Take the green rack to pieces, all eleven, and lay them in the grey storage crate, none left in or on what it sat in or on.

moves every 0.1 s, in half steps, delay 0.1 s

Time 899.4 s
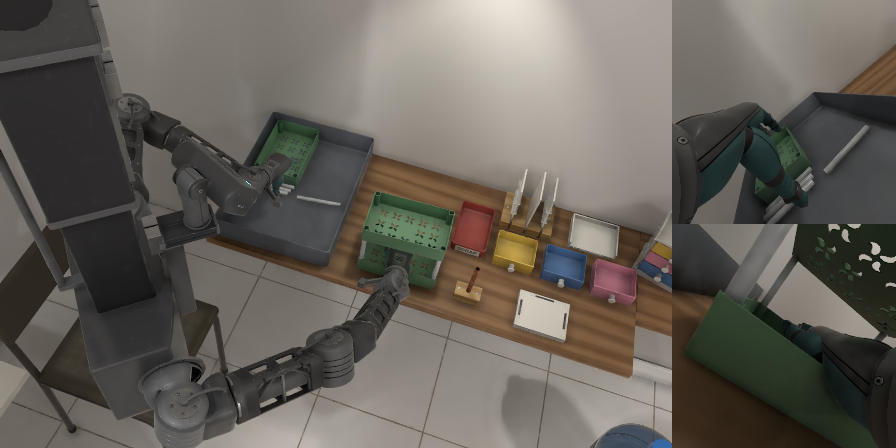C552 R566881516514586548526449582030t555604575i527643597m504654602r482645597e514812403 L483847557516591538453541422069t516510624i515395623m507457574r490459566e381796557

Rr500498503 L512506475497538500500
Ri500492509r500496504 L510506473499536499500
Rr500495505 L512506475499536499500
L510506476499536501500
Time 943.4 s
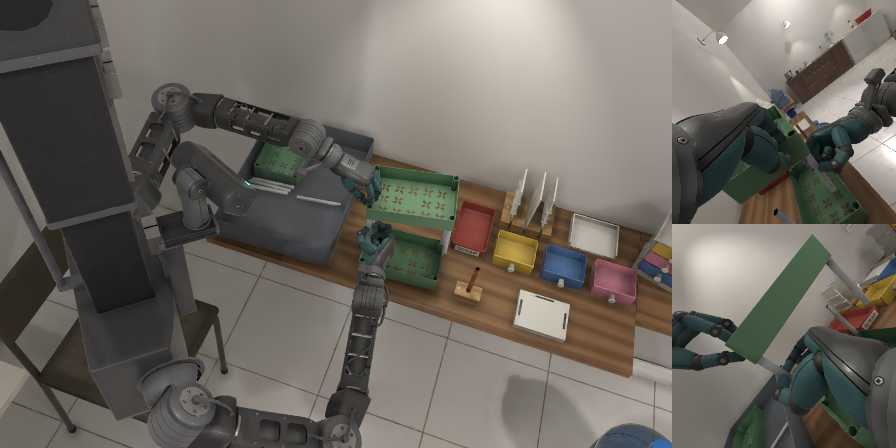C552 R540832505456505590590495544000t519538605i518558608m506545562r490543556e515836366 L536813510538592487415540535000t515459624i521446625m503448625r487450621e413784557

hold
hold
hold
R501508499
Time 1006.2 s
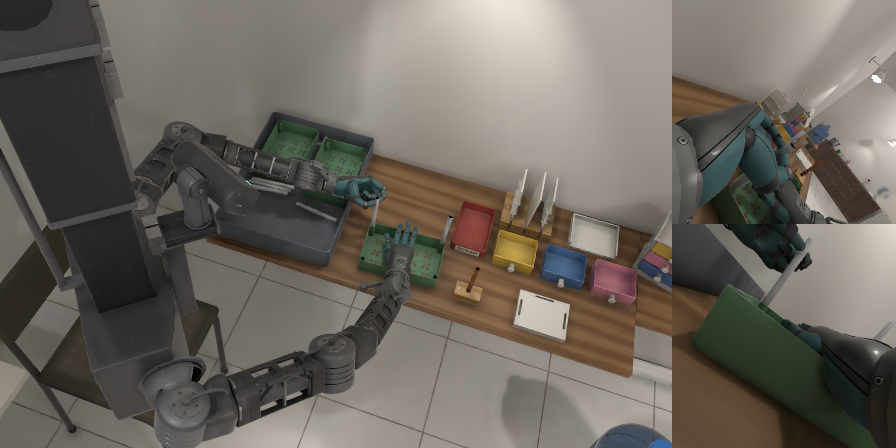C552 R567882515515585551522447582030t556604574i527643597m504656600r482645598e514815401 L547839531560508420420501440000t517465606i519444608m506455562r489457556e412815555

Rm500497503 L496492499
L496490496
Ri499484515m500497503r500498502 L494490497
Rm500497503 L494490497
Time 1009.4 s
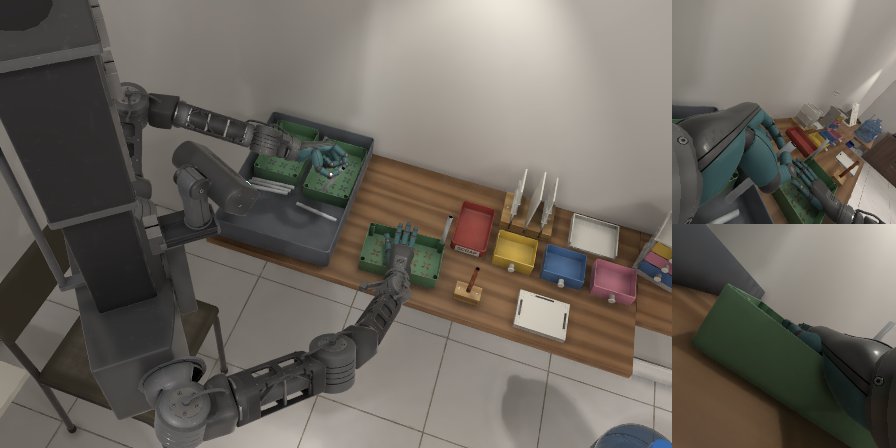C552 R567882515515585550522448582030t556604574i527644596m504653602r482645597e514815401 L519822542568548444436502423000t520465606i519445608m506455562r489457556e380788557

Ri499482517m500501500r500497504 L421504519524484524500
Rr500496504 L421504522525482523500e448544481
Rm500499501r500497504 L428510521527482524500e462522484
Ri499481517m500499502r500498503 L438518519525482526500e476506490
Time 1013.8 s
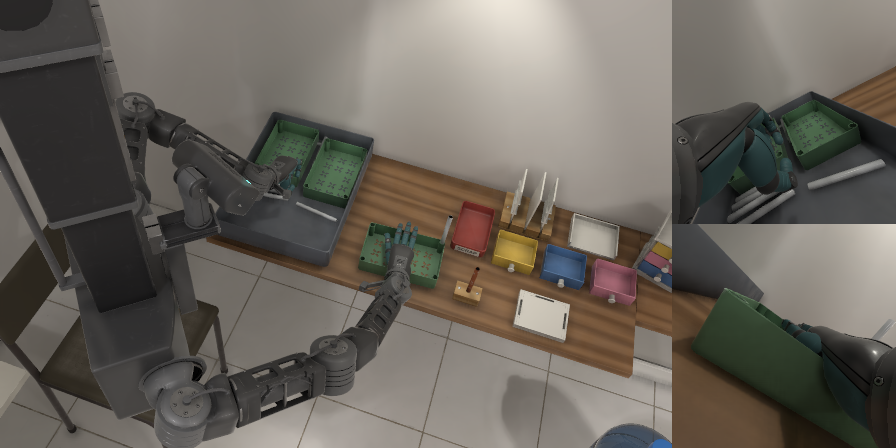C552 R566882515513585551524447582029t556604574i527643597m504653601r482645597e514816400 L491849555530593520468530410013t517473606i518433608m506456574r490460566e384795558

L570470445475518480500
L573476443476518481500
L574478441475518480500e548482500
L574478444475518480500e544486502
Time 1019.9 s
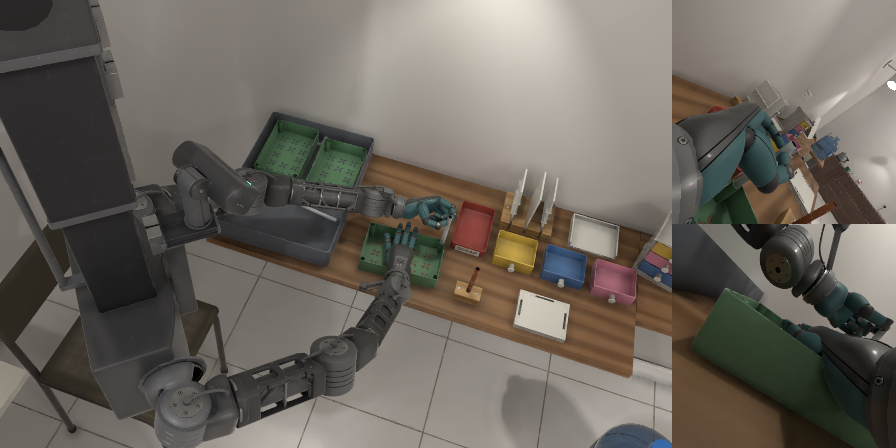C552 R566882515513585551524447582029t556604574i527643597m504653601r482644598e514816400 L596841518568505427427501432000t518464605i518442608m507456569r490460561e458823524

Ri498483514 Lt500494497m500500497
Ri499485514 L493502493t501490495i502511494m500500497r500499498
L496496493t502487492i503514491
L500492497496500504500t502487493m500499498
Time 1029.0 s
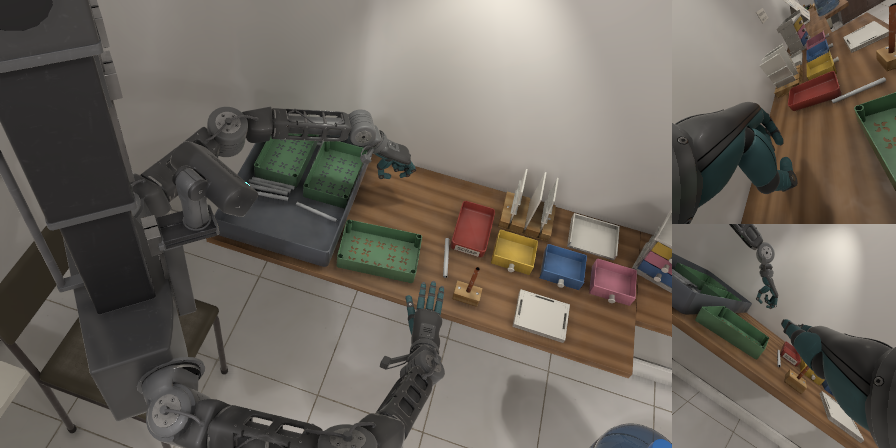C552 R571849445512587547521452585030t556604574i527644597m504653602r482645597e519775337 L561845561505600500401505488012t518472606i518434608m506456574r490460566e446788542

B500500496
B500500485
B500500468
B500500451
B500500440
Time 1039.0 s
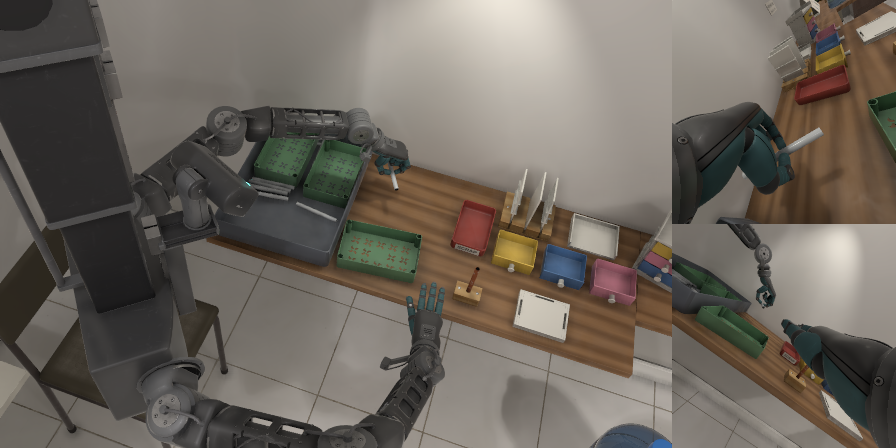C552 R572848444512587547521452585030t556604574i527644597m504653602r482645597e519775337 L559846566506600502402506481001t518466606i519444608m506455563r490457555e445788543

L432500497504472496500
L418500494506468494500e416468538
L415500491506464494500e418484534
L417498490506464492500e421504531
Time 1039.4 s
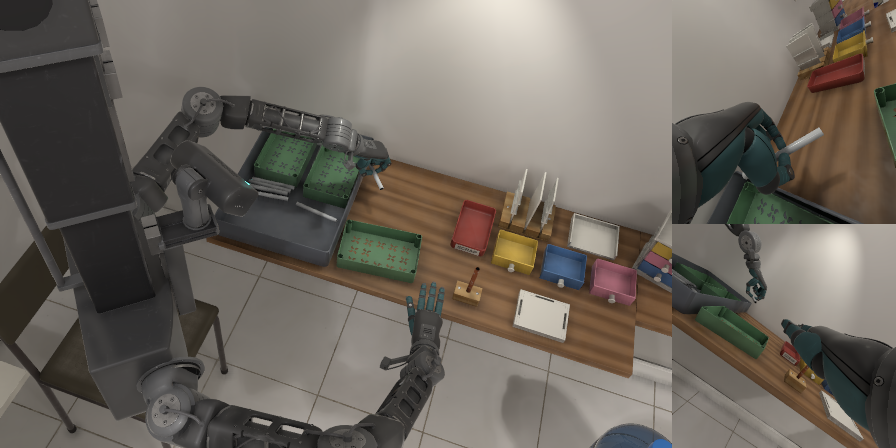C552 R571849444512587547521451585030t556604574i527644597m504653602r482645597e519775337 L541846565509599508410511458001t518466606i519444608m506455563r490457555e426780552

L417498493506464492500e426510525
L418498494507464493500e436508518
L418498494507464493500
L415500494507464493500
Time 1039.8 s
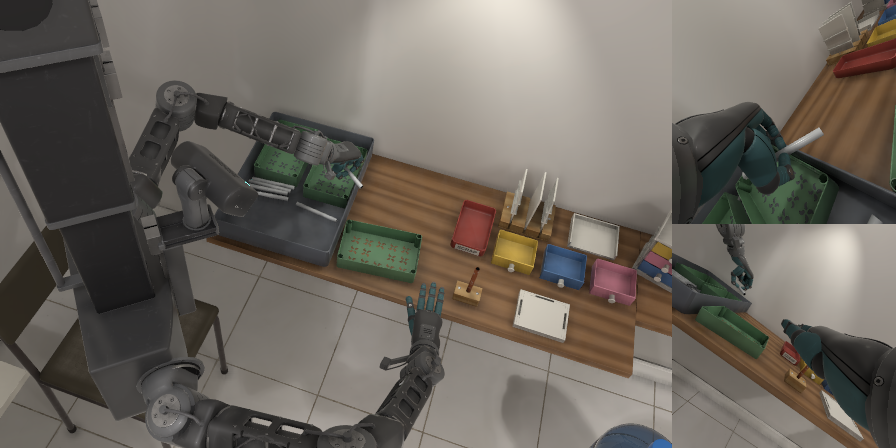C552 R571849444512587547521451585030t556604574i527644597m504653602r482645597e519775336 L525845564512598515423519439001t518466606i519444608m506455563r490457555e414781556

L412504494506464494500
L408508493506464494500
L405512493507464496500
L401518494507466496500
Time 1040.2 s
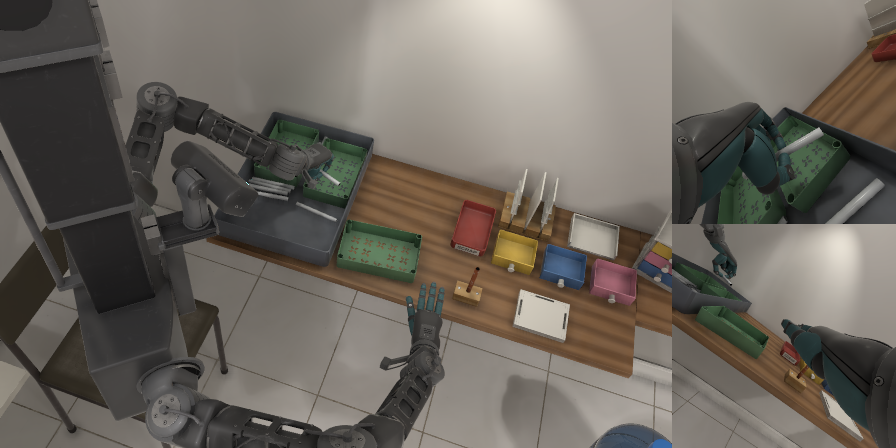C552 R571849444512587547521451585030t556604574i527644597m504653602r482645597e519775337 L506846563513596523443526422001t518466606i519444608m506455563r490457555e401785558

L398524494507466496500
L394526492506466494500
L397526492506466494500
L411534495506470497500t500496499i501507495
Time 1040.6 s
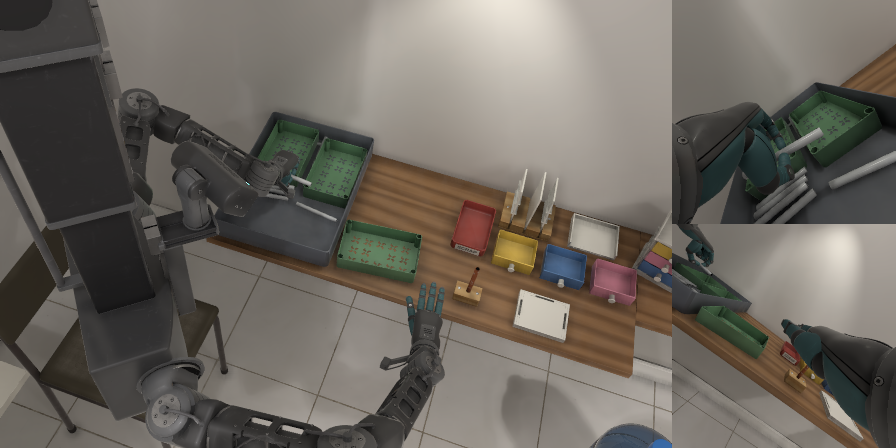C552 R571849444512587547521452585030t556604574i527644597m504653602r482645597e519775337 L481851562510594532469534411001t518466606i519444608m506455563r490457555e385793558

L429542497504476499500
L456554498503484500500
L477564500
L492564500
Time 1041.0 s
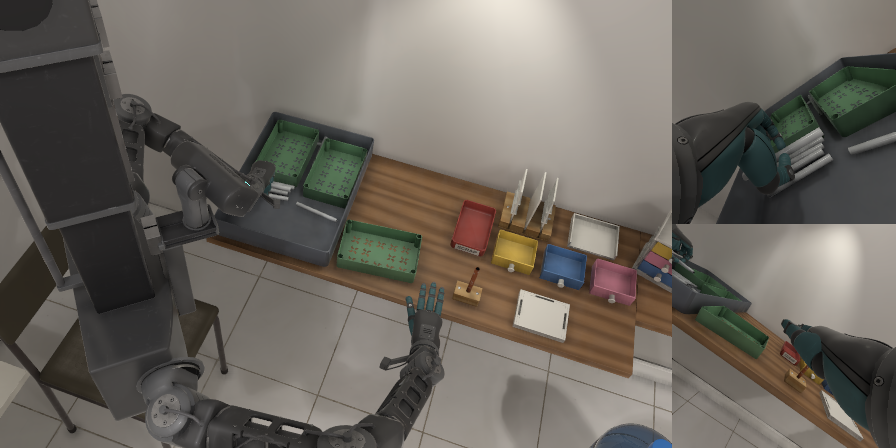C552 R571849444512587547521452585030t556604574i527644597m504653602r482645597e519775337 L470861561507593535481536409001t518466607i519445608m506455563r490457555e382796558

L497558500500498500500e521514502
L500544500e518514501
L501528499t500497498i501505497
Lt500499499i500501499
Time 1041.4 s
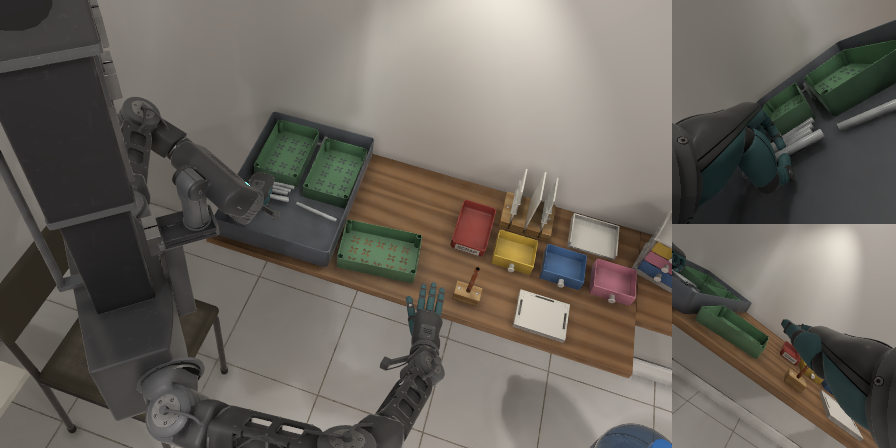C552 R571849444512587547521452585030t556604574i527644597m504653602r482645597e519775337 L469872561507593535481536409001t518466607i519445607m506455563r490457555e386798558

Lt500501500i500498501
L500500500t500504501i499496501
Lt500507502i499491501m500501503r500501502
Lt500504500i499492500m500501506r500501505
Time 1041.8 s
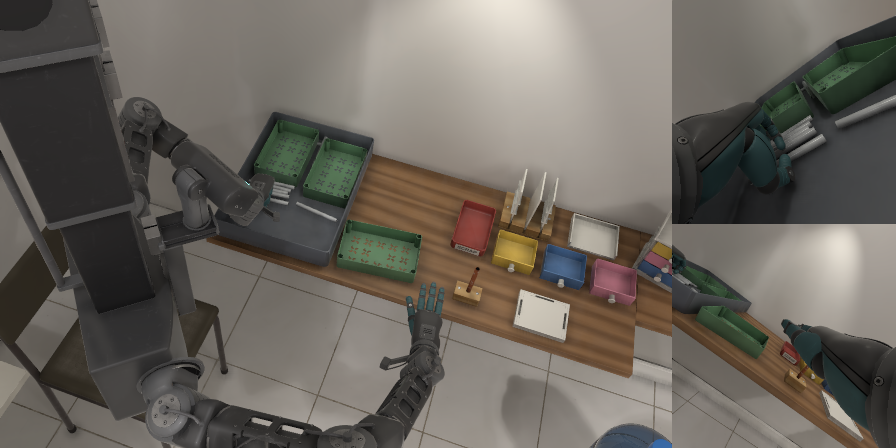C552 R571849444512587547521452585030t556604574i527644597m504653602r482645597e519775337 L470872561507593535482536409005t518469607i518442608m506455563r490457556e387799558

Lt500501499r500501506
Lm500500506r500501505
Lt500499499m500500506r500501505
Lr500502504
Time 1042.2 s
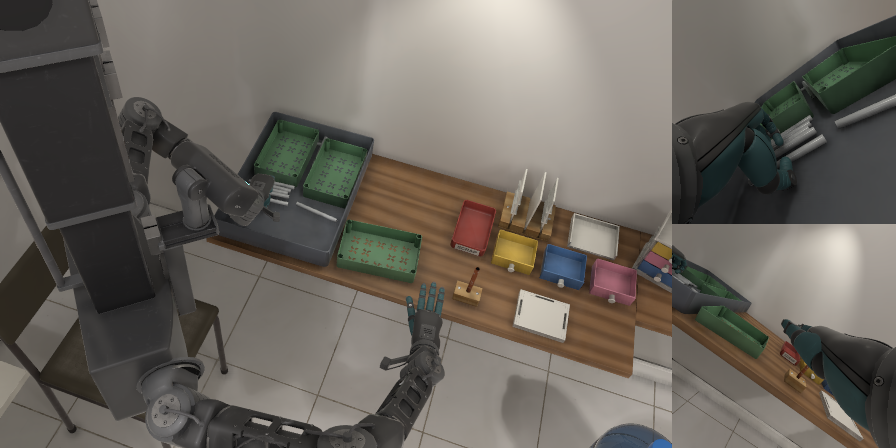C552 R572849444512587547521452585030t556604574i527644597m504653602r482645597e519775337 L470873561507593535481536409010t518471607i518436608m506457570r490458562e387799558

Lm500500503r500501503
hold
hold
L500494500
L500488500
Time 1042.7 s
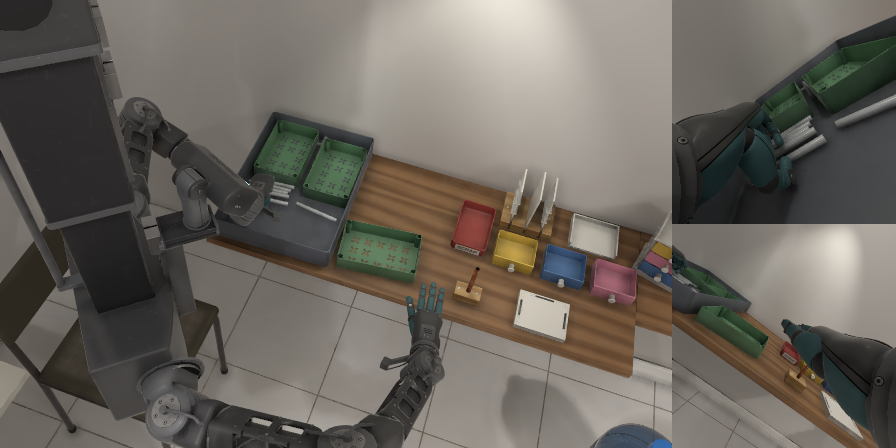C552 R572849444512587547521452585030t556604574i527644597m504653602r482645597e519775337 L470872561507593535481536409010t518471606i518435608m506457574r490460566e387799558

L499476501
L500464500
L507450496
L516436490
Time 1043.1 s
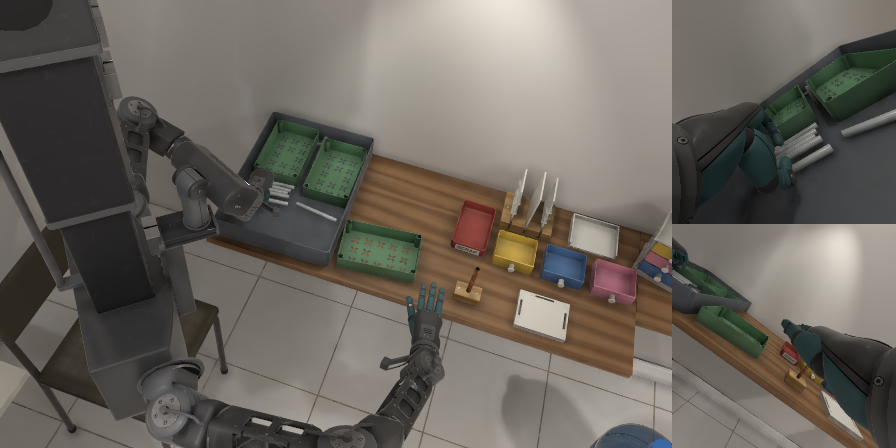C552 R571849444512587547521452585030t556604574i527644597m504653602r482645597e519775337 L470866561507593535482536409010t518471606i518435608m506457574r490460566e385798558

L524424487
L527422485
L523436486
L514456492
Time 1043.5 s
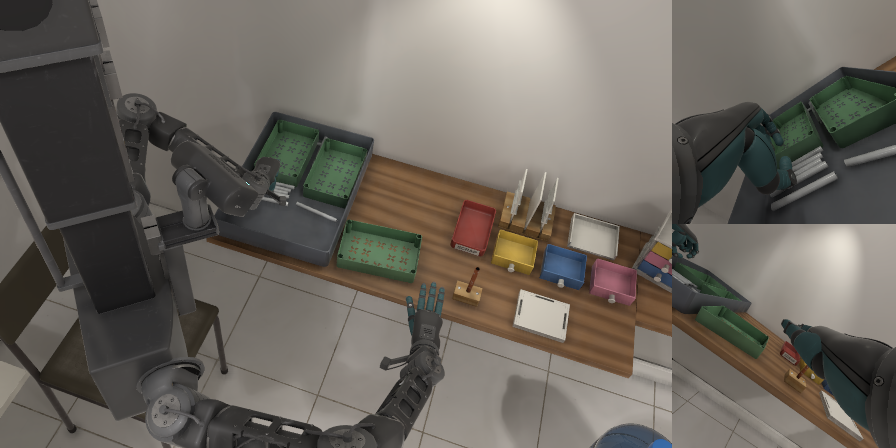C552 R572849444512587547521451585030t556604574i527644597m504653602r482645597e519775336 L475850558507593535481536409010t518471606i518435608m506457574r490460566e386796558

L507478496
hold
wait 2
Lt500501501i500499502m500500501
Lt500507509i499491511m499499512r500501505
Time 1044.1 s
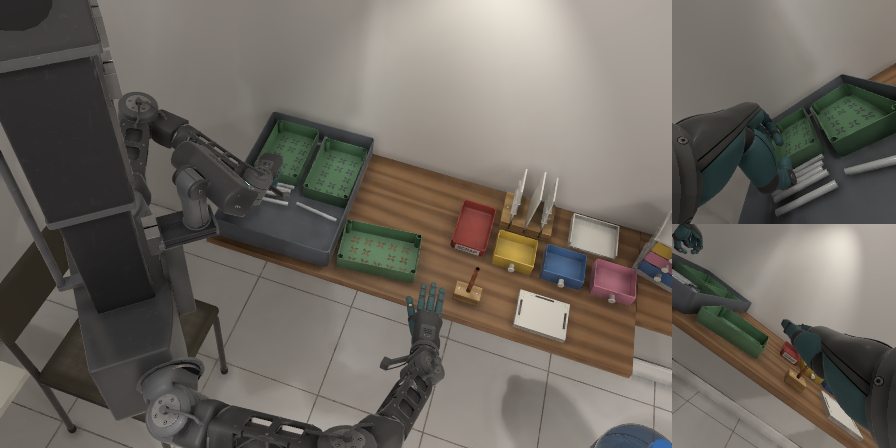C552 R572849444512587547521452585030t556604574i527644597m504653602r482645597e519775336 L476846557507593535481536409010t518471606i518435608m506457574r490460566e388794558

Lt501521517i500476517m498490532r499498527
Lt500531516i501467514m498462547r497471551
Lt498531508i504473506m498441537r496443549
Lt498520501m500448518r499442527
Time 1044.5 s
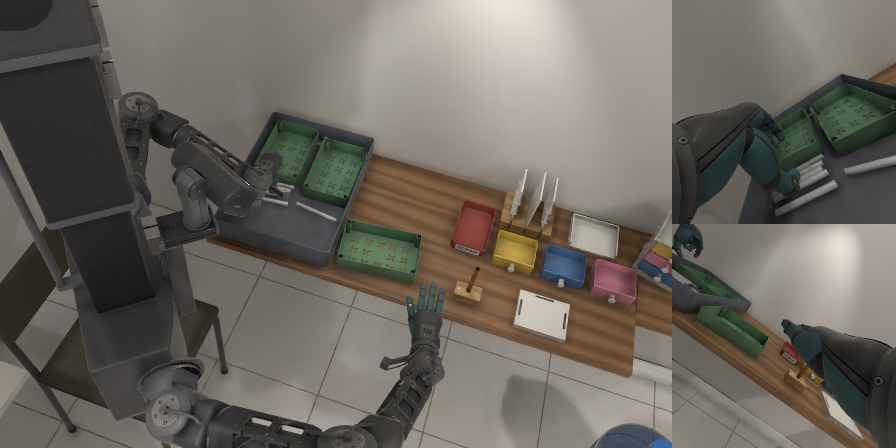C552 R572849444512587547521452585030t556604574i527644597m504653602r482645597e519775337 L476846557507593535481536409061t518496625i518404626m504435617r488448608e388794558

Lt498511498i503494498m500474501r500466506
Lm500490499r501484498
Lr500491498
L504500499t499488501i500509500m500512500r500508499
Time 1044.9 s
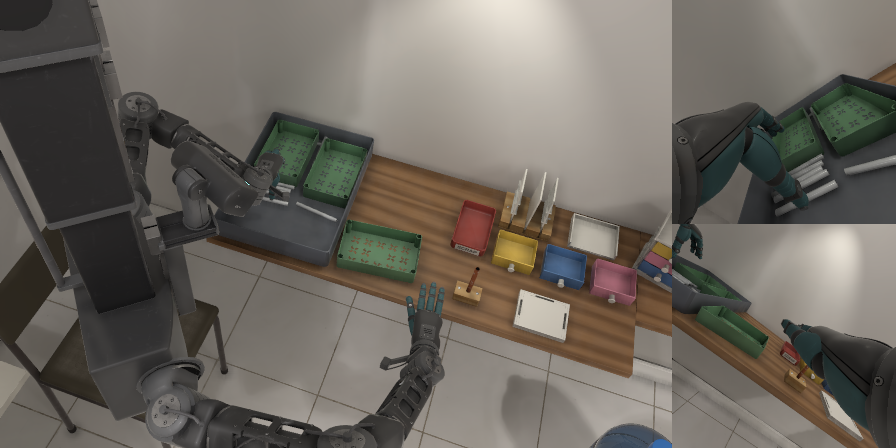C552 R572849444512587547521452585030t556604574i527644597m504653602r482645597e519775337 L476846557507593535481536409096t516512623i521399626m504396625r488400623e388794558

L513500496t499489501m500512500
L528500492501502499500t500486501i500509500m500512500r500511500
L545500486t500489500i500508499m500512500r500511500e555486502
L558500479503502500500t500488500i500510499m500512500r500511500
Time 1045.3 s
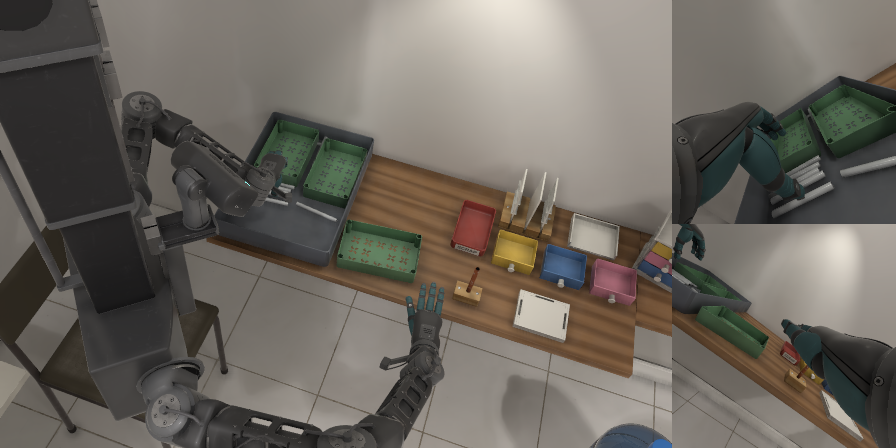C552 R571849444512587547521452585030t556604574i527644597m504653602r482645597e519775337 L480846556508593536481537409075t515498625i521408626m504408625r488408622e395793559

L562500478503502500500t500488500i500510500m500512500r500512500
L562502478501502499500t500489500i500512500m500512500r500512500
L562500478501502499500t500490500i500512500m500512500r500512500
L562500478503502500500t500491500i500512500m500511500r500510500
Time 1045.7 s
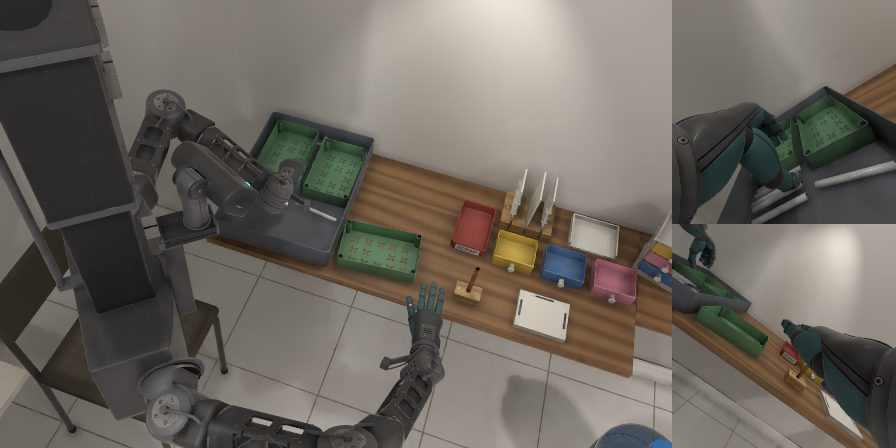C552 R572849444512587547521452585030t556604574i527644597m504653602r482645597e519775337 L492846552508592537480538410050t515486625i521420626m504422625r488422622e407791558

L562500478504502499500t500491500i500505500m500505500
L562500478t500497500i500504500m500503500e562492483
L562500478501504499500t500496500
L562500480503504500500t500495498i500505499m500503499
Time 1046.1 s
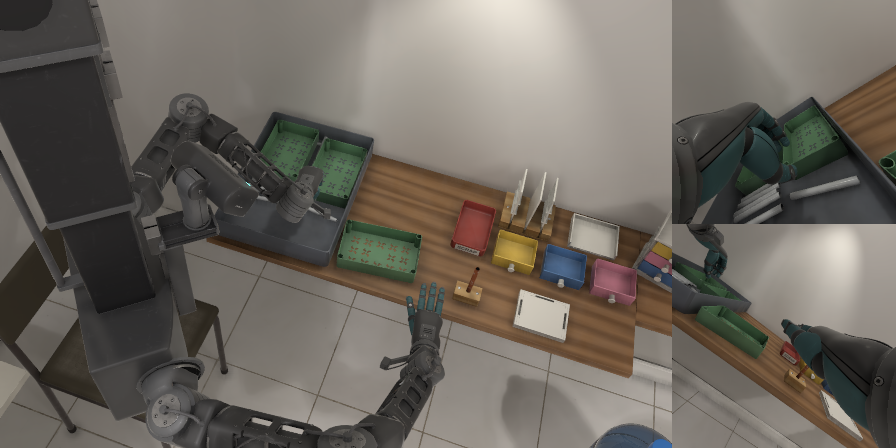C552 R572849444512587547521452585030t556604574i527644597m504653602r482645597e519775337 L506847547509592539479540411030t515476625i521431626m504431625r488431622e422791555

L561502479503502500500t500499500i500501500m500501500
L562502478503502497500t500499500
L562500478503502497500t500501501
L562500478503504500500e555496468
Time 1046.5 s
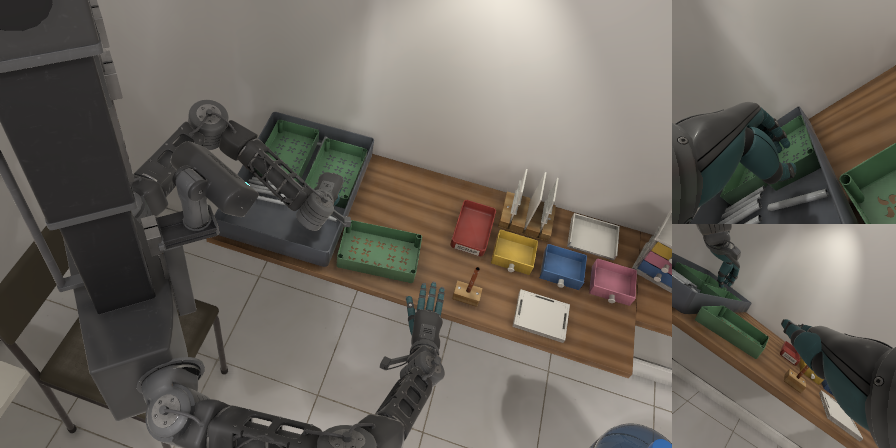C552 R572849444512587547521452585030t556604574i527644597m504653602r482645597e519775337 L519847542510591541478542412025t515474624i521433625m504433625r488432622e435791550

L562502478503504500500
L564500479
L561502479501502499500
L559504480503502497500
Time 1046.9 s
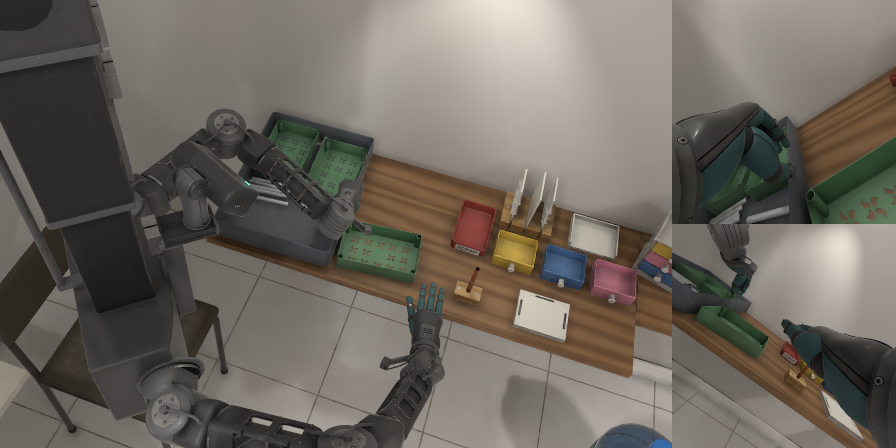C552 R572849444512587547521452585030t556604574i527644597m504653602r482645597e519775337 L533847538511590542476544413025t515474625i521433625m504433625r488432622e446791542

L557512480503502497500
L550524482
L544540485e537516463
L535550487
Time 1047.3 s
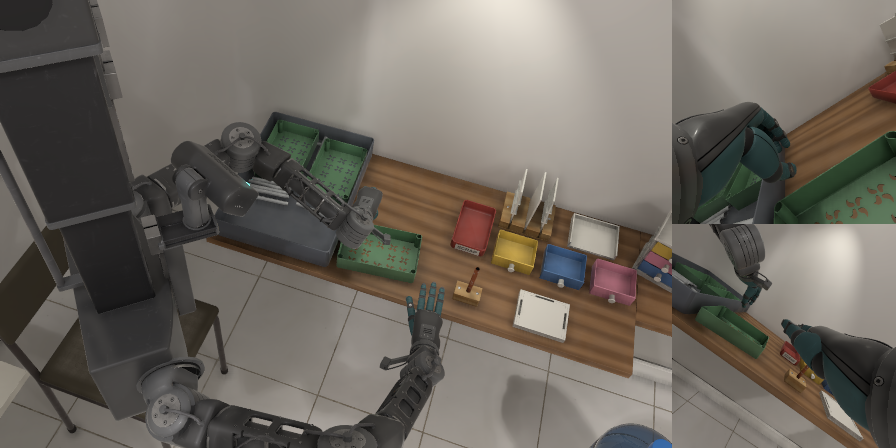C552 R572849444512587547521452585030t556604574i527644597m504653602r482645597e519775337 L546850534513589543476545414025t515473625i521433625m504433625r488432622e456795534

L530552490
L520552494
L508550497
L501542499
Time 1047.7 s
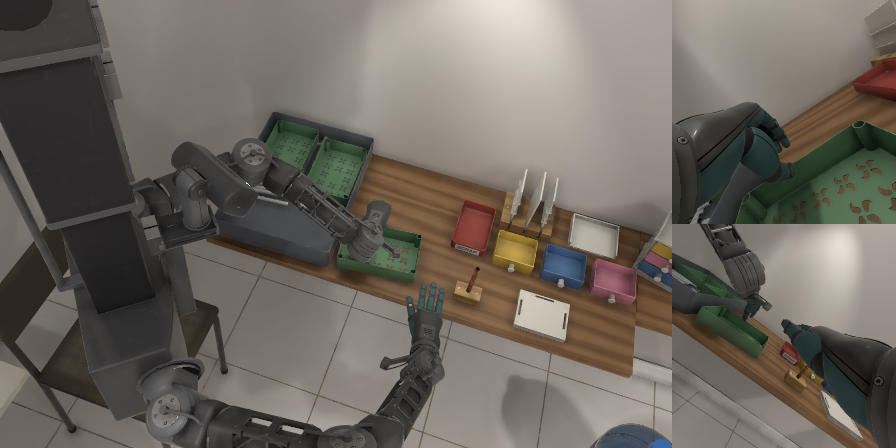C552 R572849444512587547521452585030t556604574i527644597m504653602r482645597e519775337 L552861531513589543476545414025t515473625i521433625m504433625r488432622e462800527

L500532500
L500520500501500501500
hold
hold
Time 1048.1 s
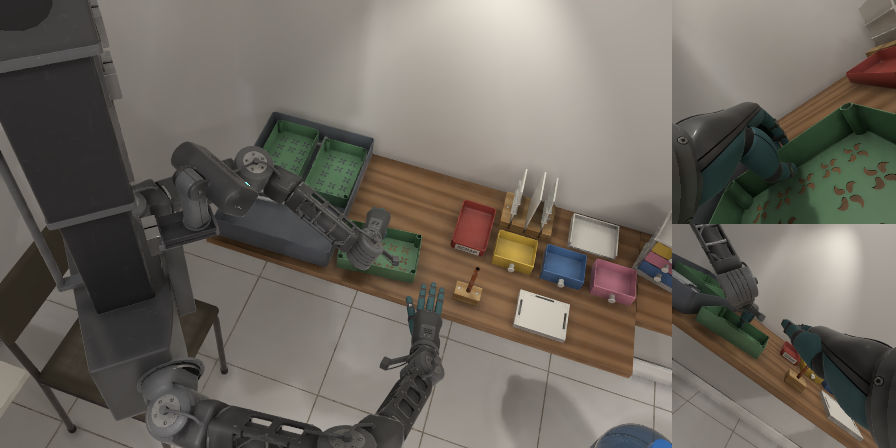C552 R571849444512587547521452585030t556604574i527644597m504653602r482645597e519775337 L552868531512589544476545414025t515473625i521433625m504433625r488432622e462805525

L499500501t500494500i500505500m500505500r500506500
hold
Lt500494500i500505500m500505500r500506500
Lt500495500i500505500m500505500r500506500
